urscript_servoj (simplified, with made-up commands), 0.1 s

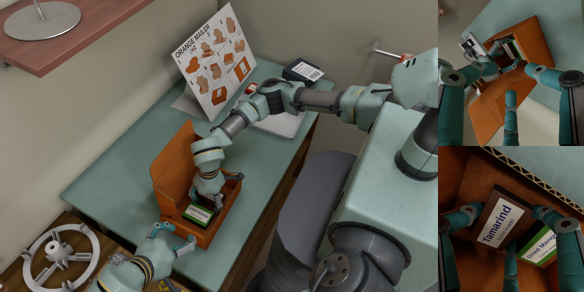R joints 67 14 -87 97 -147 109 135, 442 -3 24, 0 0 -100, -4 100 0, 66, tips 0 -49 147, 32 19 151, -33 18 151. L joints 41 67 -48 114 -85 71 102, 405 201 159, 3 -79 -61, -2 61 -79, 44, tips 0 30 146, 26 -15 147, -26 -15 146. Torso joints 408. Base. Camera 137 451 933, 33 -55 -76, -86 -51 -1
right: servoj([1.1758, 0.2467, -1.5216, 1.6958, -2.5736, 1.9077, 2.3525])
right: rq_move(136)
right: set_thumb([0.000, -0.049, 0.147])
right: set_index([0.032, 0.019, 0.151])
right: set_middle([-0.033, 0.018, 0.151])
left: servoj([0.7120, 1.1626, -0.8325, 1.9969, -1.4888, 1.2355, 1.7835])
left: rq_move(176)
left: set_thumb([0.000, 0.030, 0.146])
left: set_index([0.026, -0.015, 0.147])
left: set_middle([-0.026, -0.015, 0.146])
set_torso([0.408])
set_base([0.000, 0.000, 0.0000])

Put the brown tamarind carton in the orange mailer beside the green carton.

right: servoj([1.1740, 0.2486, -1.5228, 1.6953, -2.5746, 1.9062, 2.3516])
right: rq_move(115)
right: set_thumb([0.000, -0.058, 0.146])
right: set_index([0.037, 0.022, 0.151])
right: set_middle([-0.038, 0.021, 0.151])
left: set_index([0.026, -0.015, 0.146])
left: set_middle([-0.027, -0.015, 0.147])
set_base([0.000, 0.000, -0.0003])
